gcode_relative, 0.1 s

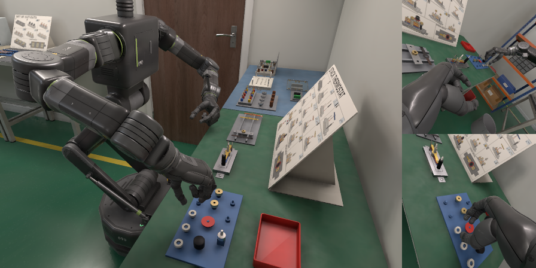R 482 -549 70, 0 0 -100, 78 62 1, 25, tips 15 27 124, 24 67 125, 6 66 125, -10 40 66, -21 39 59. L 367 -153 70, -42 -88 -21, -90 43 0, 19, tips 15 -23 125, 15 -71 125, 6 -44 74, -10 -40 66, -21 -39 60. Base. Camera 628 -962 491, -25 83 -50, 95 30 1

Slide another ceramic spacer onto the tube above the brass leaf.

T1 G91 G1 X-0.5 Y-0.6 Z-6.0
T2 G91 G1 X0.0 Y0.0 Z0.0 A0.0 B0.0 C0.0 S19.8
